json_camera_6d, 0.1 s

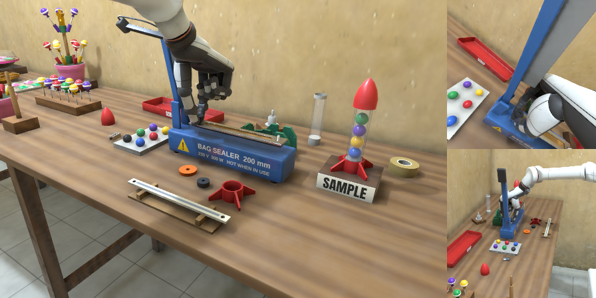R -59 -85 752, 0 91 42, 54 -36 76, 9, tips 15 43 177, 28 83 179, 9 63 99, -14 59 88, -31 58 79. Base. Camera 344, 0 -91 -42
{"arm": {"position": [-0.059, -0.085, 0.752], "rotation": [-0.843, -0.228, 0.486, 0.537, -0.356, 0.764], "gripper": 0.009, "thumb": [0.015, 0.043, 0.177], "index": [0.028, 0.083, 0.179], "middle": [0.009, 0.063, 0.099], "ring": [-0.014, 0.059, 0.088], "little": [-0.031, 0.058, 0.079]}, "base": [0.000, 0.000, 0.000]}

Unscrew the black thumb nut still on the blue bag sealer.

{"arm": {"position": [-0.059, -0.084, 0.752], "rotation": [-0.844, -0.228, 0.485, 0.536, -0.355, 0.766], "gripper": 0.000, "thumb": [0.014, 0.064, 0.173], "index": [0.030, 0.064, 0.173], "middle": [0.009, 0.063, 0.098], "ring": [-0.014, 0.059, 0.089], "little": [-0.030, 0.058, 0.078]}, "base": [0.000, 0.000, 0.000]}
